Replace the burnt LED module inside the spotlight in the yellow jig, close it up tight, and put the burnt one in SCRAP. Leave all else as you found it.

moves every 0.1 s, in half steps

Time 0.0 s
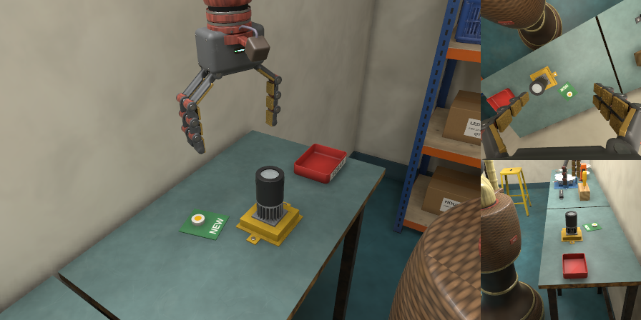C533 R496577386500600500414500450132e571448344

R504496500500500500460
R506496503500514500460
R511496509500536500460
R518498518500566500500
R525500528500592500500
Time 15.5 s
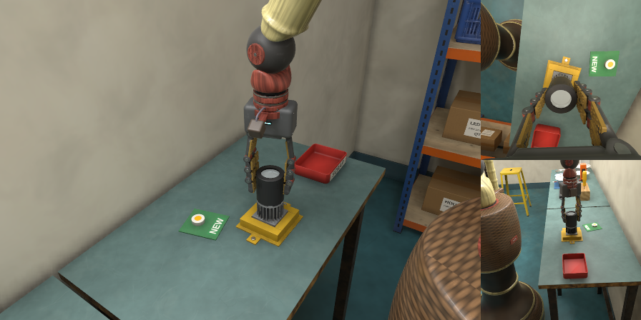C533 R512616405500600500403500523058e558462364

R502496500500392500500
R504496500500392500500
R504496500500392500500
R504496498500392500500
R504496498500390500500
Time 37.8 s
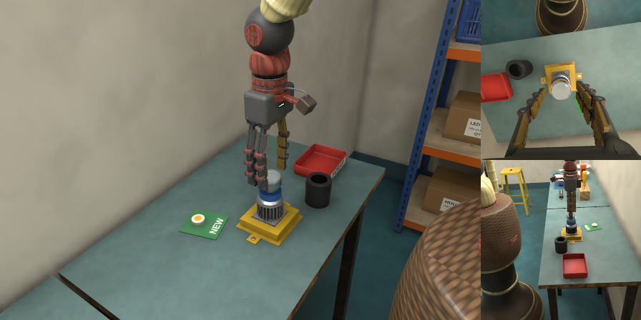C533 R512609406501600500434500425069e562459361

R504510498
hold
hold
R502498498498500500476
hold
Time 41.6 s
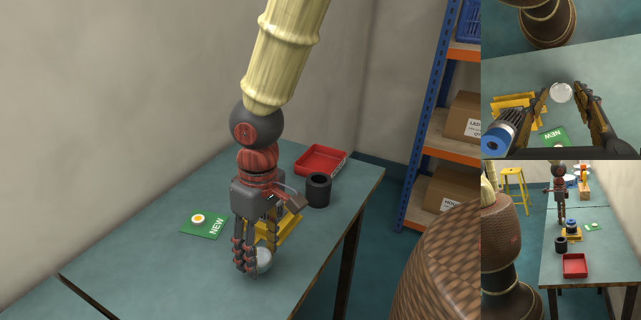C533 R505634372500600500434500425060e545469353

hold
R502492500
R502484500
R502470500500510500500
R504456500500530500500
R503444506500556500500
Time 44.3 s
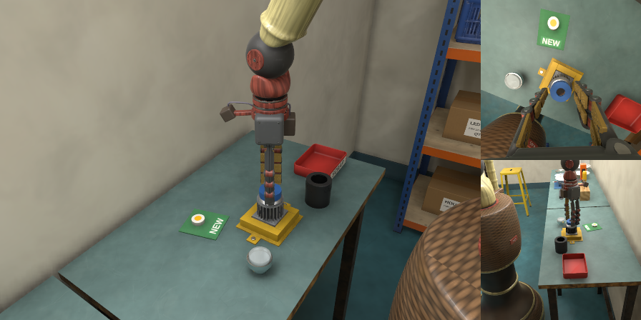C533 R512618405501600500511500599060e557463365

R502498500500500500460
R504498500500500500460
R504496500500500500460
hold
hold
R502498498500500502460
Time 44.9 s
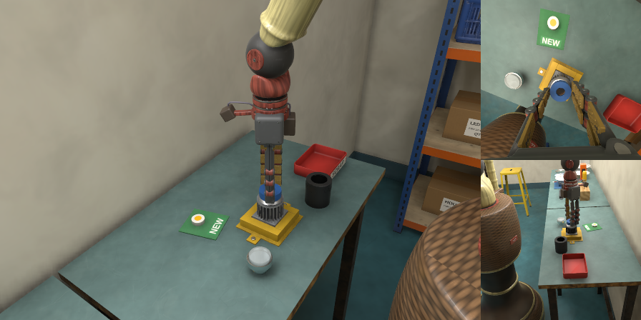C533 R512618405501600500511500599046e557463365

R502498500500500502460
R502498500500500500490
R502498500500488500490
R502498500500466500490
R502498500500438500500
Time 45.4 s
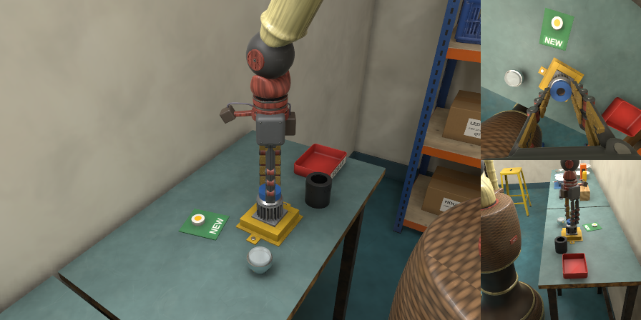C533 R512618405500600500501500600045e557463365

R502496500500410500500
R502496500500392500500
R502496500500386500500
R502496500500386500500
R504496500500388500500
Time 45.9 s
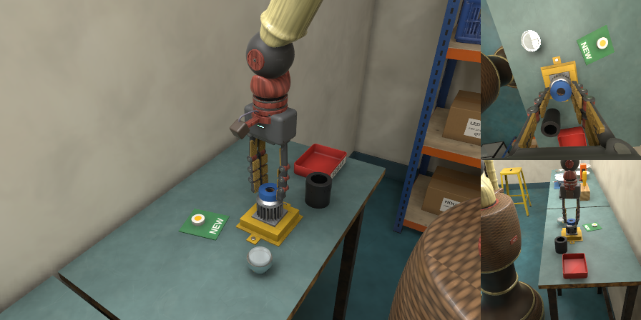C533 R512618405500600500421500561045e557463365

R504498500500388500500
R504498500500388500500
R504498500500388500500
R504498500500388500500
R504498498500388500500
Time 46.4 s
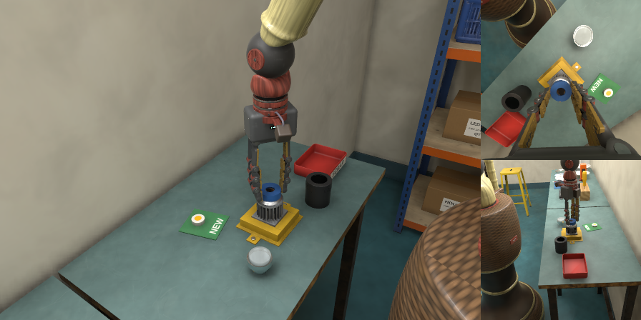C533 R512618405500600500406500465045e557463365

R504498498500388500500
R504498500500386498500
R504498500500386498500
R504498500500388500500
R506498499500388500500
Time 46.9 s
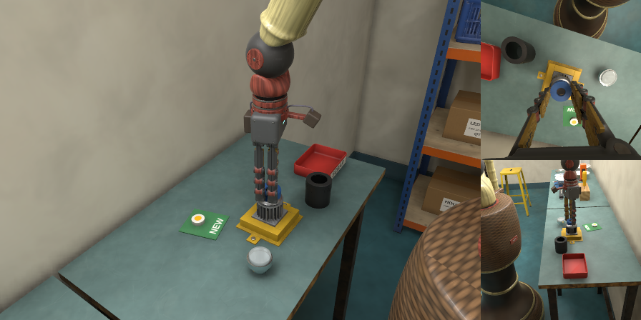C533 R512618405500600500480500402045e557463365

R506498499500388500500
R504498500500388500500
R504498500502388498500
R504498500502386500500
R504498500500386500500
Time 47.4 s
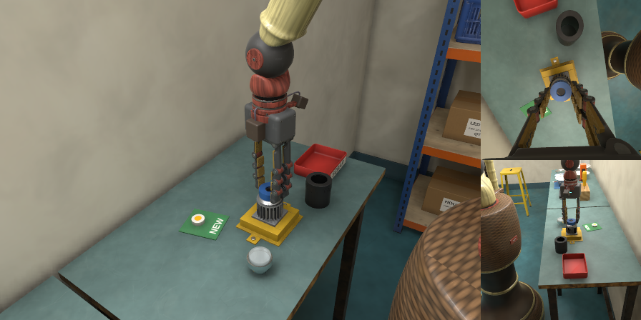C533 R512618405500600500573500432045e557463365

R504498500500388500500
R504498500502400500500
R504498500502422500500
R504498500500450500500
R504498502500476500500
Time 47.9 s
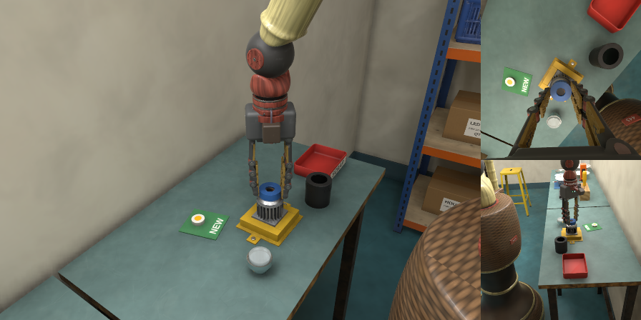C533 R512618405500600500600500503045e557463365

hold
hold
R502496500500500500500
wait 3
R502496500500500500510
hold
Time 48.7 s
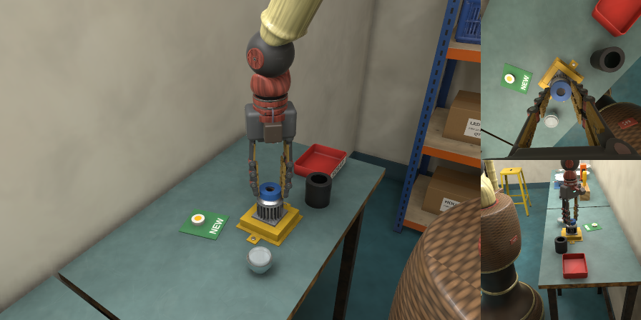C533 R512618405500600499600500507045e557463365

hold
hold
hold
hold
R504498498500502500500
R504498500500518500500
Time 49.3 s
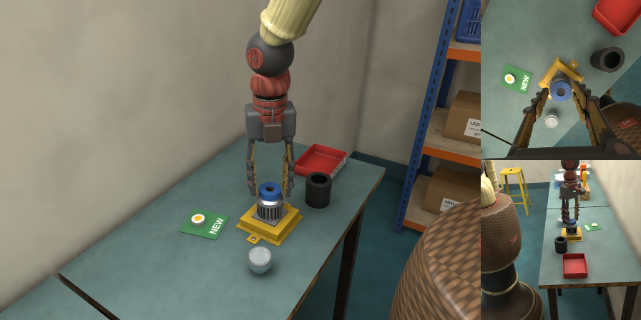C533 R512618405500600499600500506055e557463365

R504498500500540500500
R502498500502566500500
R502498500502588500500
R502496500500600500500
R504496500500604500500
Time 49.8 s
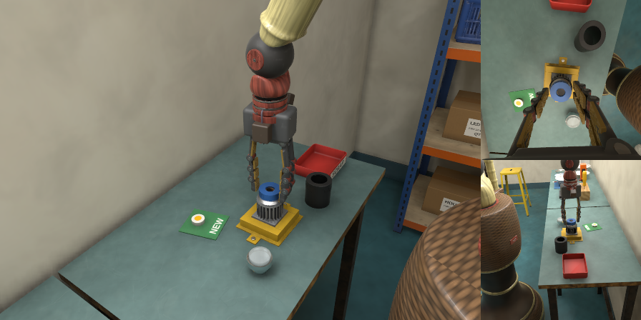C533 R512618405500600500584500446055e557463365

R504496500500604500500
R502498498500604500500
R502496500500604500500
R502496500500602500500
R504496500500588502500
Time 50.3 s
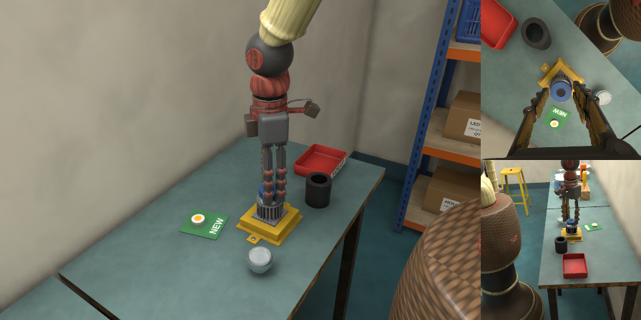C533 R512618405501600500507500400055e557463365

R504498500500566502500
R504498500500538500500
hold
R502496498500502500500
R502496498
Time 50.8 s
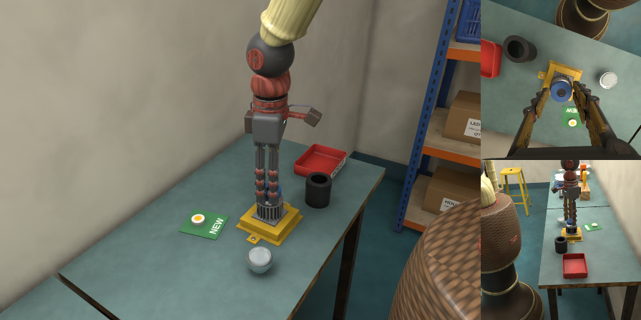C533 R512618405500600500475500403055e557463365

R502496498500500500460
R502496500500500500460
R502498500500500500460
hold
hold
R504496500500500500460
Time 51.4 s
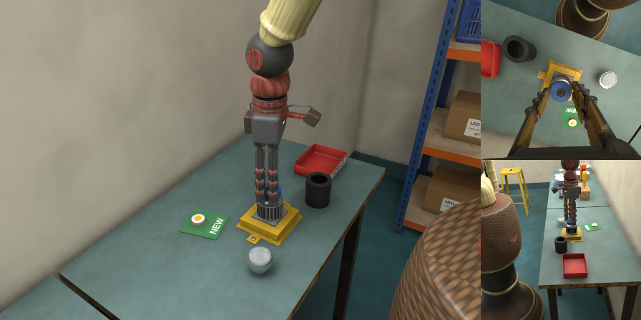C533 R512618405501600500474500403048e557463365

R504496500500500500460
R504496500500500500490
R502496500500498500490
R502496500500482500490
R504496500500462500500
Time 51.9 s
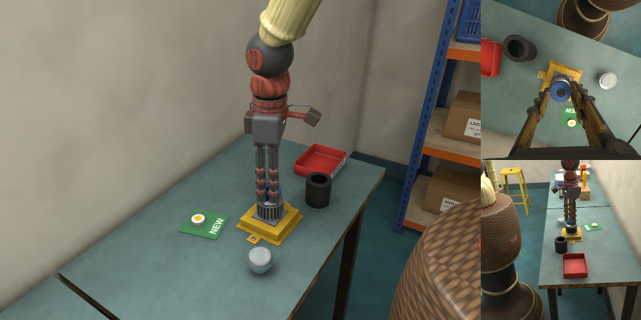C533 R512618405501600500479500402046e557463365

R504496500500434502500
R504496500500412500500
R502496500500400500500
R502496500500396500500
R502496500500396500500
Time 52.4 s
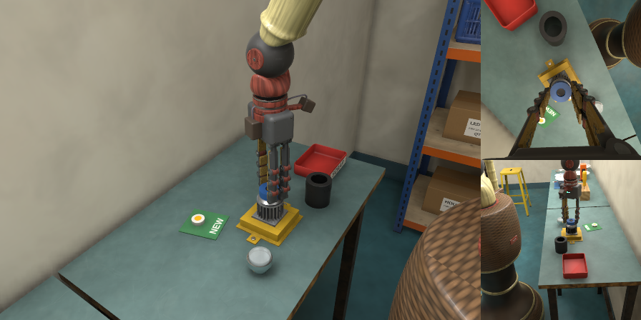C533 R512618405500600499553499415046e557463365

R502496500500396500500
R502496500500396500500
R502496500500396500500
R502496500500412502500
R502496500500434502500
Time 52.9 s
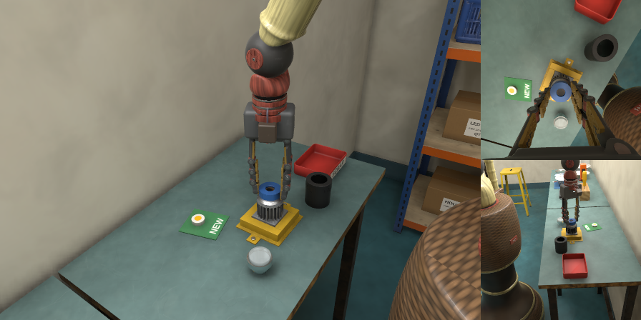C533 R512618405500600500599499489046e557463365

R504494500500462500500
hold
R502492500
R502492498
R502492498
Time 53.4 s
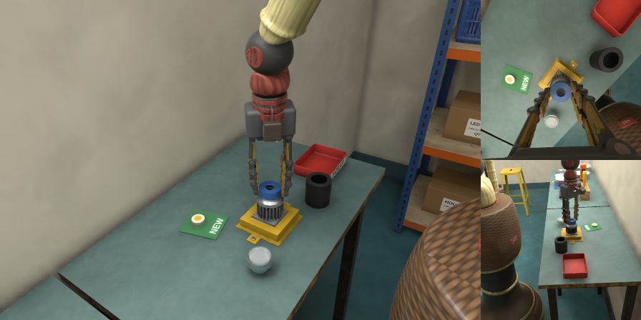C533 R512617406501600500600499506045e558463365

hold
hold
hold
R504486500
R502472502
R491460511
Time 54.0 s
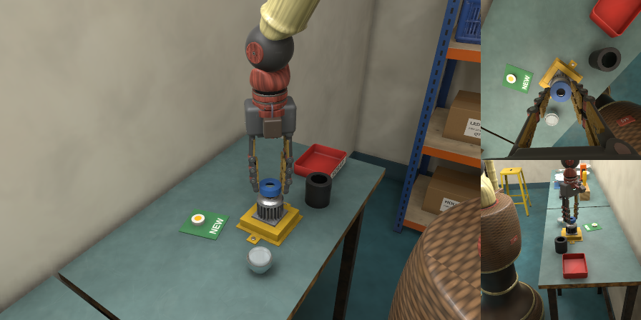C533 R512615406500600500600500506045e559461363

R476460525
R456478545
R440502561
R437530567
R440548563
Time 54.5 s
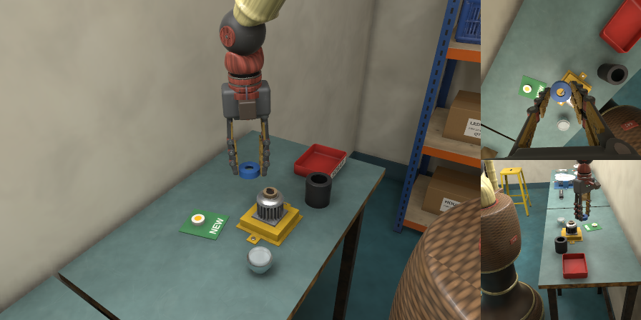C533 R500613418501600499600499506046e552466370

R451566551
R462576540
R476576525
R489568513
R498552504
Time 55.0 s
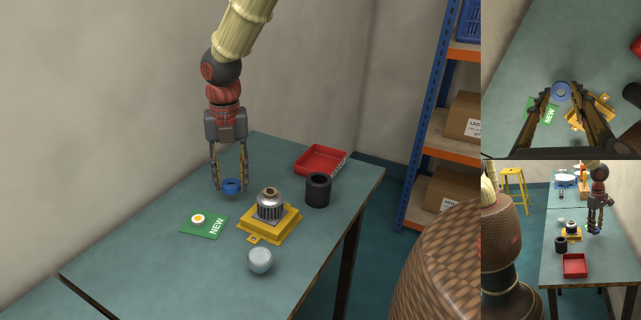C533 R490632428501600499600499506045e540482382

R502536500
R502520498
R502510498
R502502500
hold
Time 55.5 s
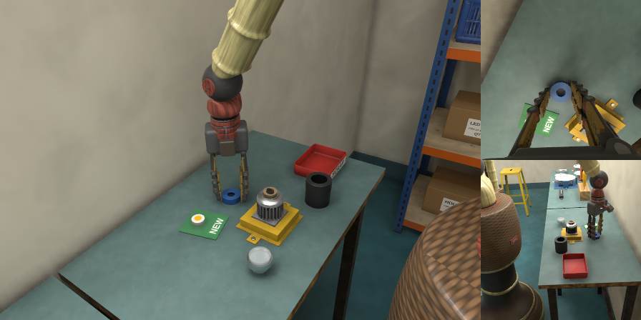C533 R490638428501600500600499506046e538486383

hold
R504498500500500500510
hold
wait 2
R502496500
hold
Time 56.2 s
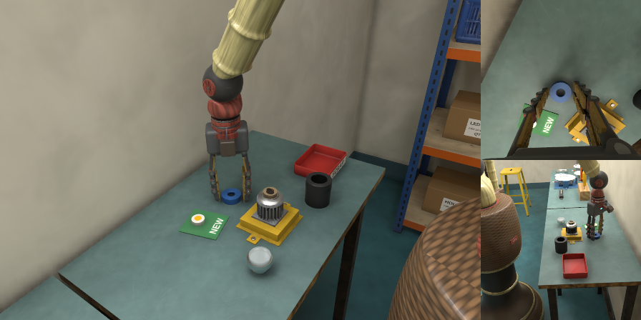C533 R490638428501600500600499506056e538486384

R502486498
R502472498
R504450498500508502500
R509428493500524500500
R520414482500544500500
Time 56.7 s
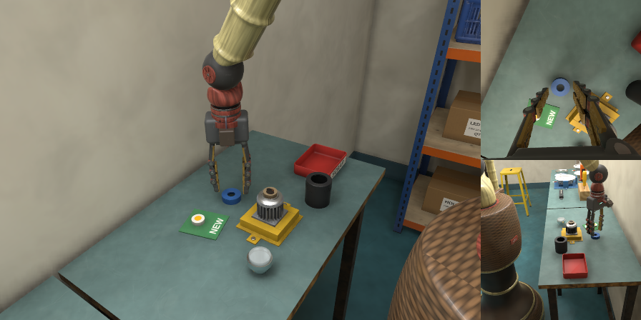C533 R490629427500600500600500498056e541480380

R535414468500562500500
R551426452500574500500
R560440441498578500500
R566460435498578498500
R568480435498578498500
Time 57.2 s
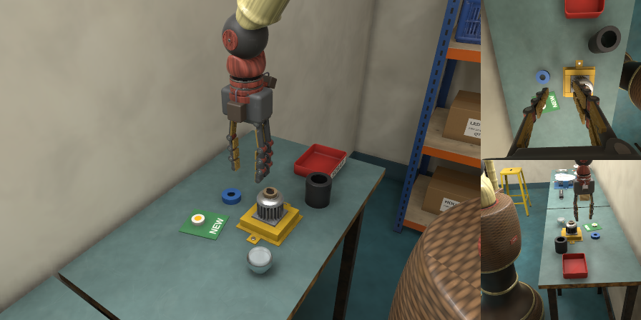C533 R503612415500600500579501439056e555464368

R558500444498568498500
R544520457498554498500
R526528475500534498500
R511528489500516498500
R504518498
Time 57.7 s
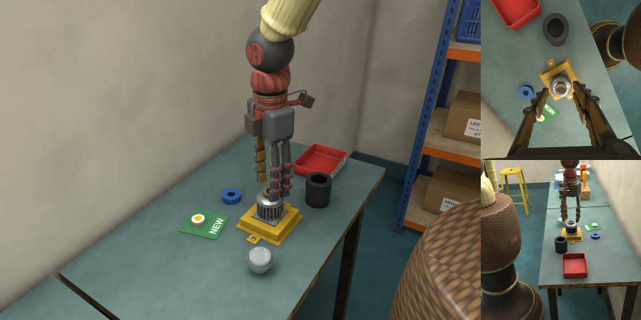C533 R512617405501600500547500412056e558463364

hold
R504498500
hold
hold
R502496500500500502470
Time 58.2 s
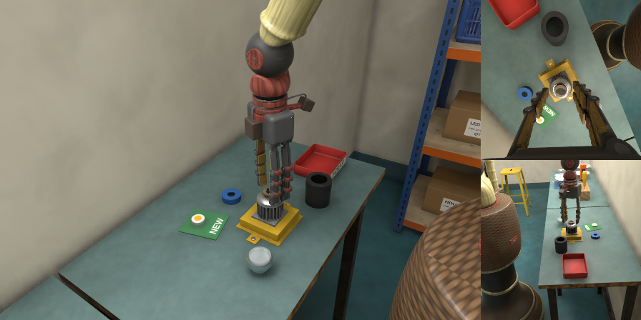C533 R512618405501600500547500412056e557463365

hold
hold
hold
hold
hold
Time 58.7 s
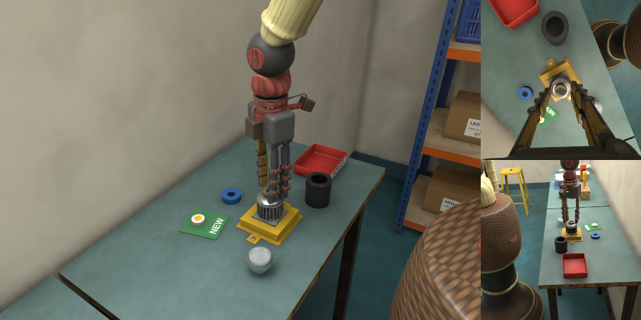C533 R512618405500600500547500412041e558463365

hold
hold
hold
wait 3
R502486500500508500500
R504476502500518500500
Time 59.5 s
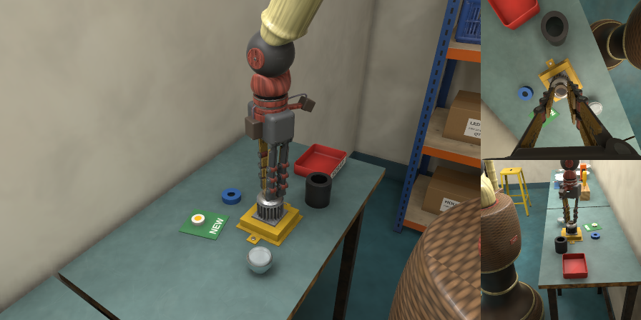C533 R512617405500600500545500411028e558463364

R516470516500530500500
R530470535500538500500
R544476560500542500500
R554486575500542500500
R561496582500542500500
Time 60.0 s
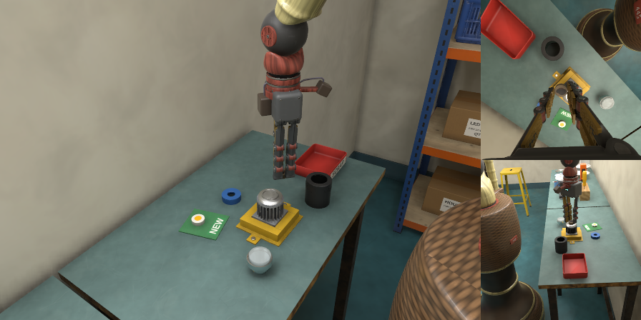C533 R520612417500600500514500401028e564461367

R561500582500544500500
R561502582500544498500
R563506582502542498500
R563512584502542498500
R561516582502542500500
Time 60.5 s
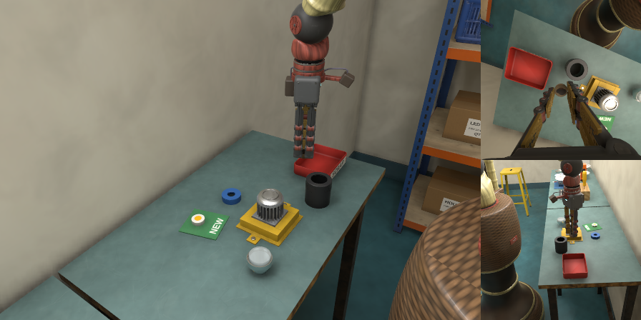C533 R535613438500600499475499403028e569464379

R559522580502542500500
R556528575502542498500
R549532563502534498500
R537534548502524500500
R523532526502512500500
